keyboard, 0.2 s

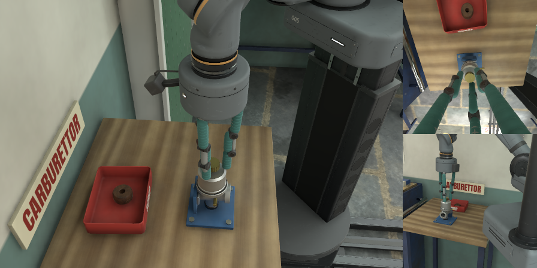R 18 489 449, 1 100 0, -55 0 83, 34. Base. Camera 619, 0 68 73, 100 0 0

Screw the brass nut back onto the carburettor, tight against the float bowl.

> q2
